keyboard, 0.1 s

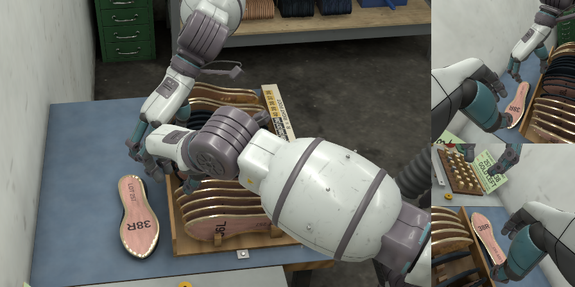R -108 864 977, -12 99 -2, -67 -9 -74, 74, tips 21 10 154, 29 105 155, 6 105 155. L -66 782 803, -2 98 20, 79 14 -59, 35, tips 21 -30 153, 30 -86 154, 6 -86 154. Base. Camera 993, 0 66 75, 100 -1 0

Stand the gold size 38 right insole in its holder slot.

R> a9 f3 s4 e4 l1
